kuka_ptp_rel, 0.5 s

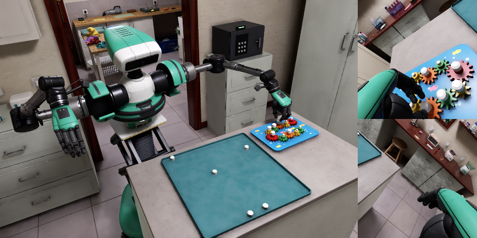R joints 105 100 -51 126 -84 95 -149, 359 -381 1148, 0 -1 -100, 100 -8 0, 96, tips 15 -12 123, 21 106 124, 4 106 125, -13 107 122, -28 104 102. L joints 63 91 -53 88 90 -54 0, 512 554 944, 1 1 -100, -100 -6 -1, 18, tips 15 -29 124, 25 -62 126, 5 -63 125, -10 -43 56, -22 -41 52. Torso joints 213. Base. Camera 1177 -467 1665, -72 45 -52, 57 82 -7

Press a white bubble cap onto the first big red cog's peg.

L: PTP_REL {A1 1.21, A2 -2.21, A3 3.28, A4 8.89, A5 3.09, A6 -4.59, A7 -6.18}
L: GRIP(36.5)
L: SET_thumb({thumb_x -0.1, thumb_y 4.0, thumb_z 0.8})
L: SET_index({index_x -1.1, index_y -6.4, index_z -0.1})
L: SET_middle({middle_x 1.0, middle_y -6.5, middle_z 0.9})
L: SET_ring({ring_x 0.1, ring_y 2.8, ring_z 7.4})
L: SET_little({little_x 1.5, little_y 2.2, little_z 5.0})
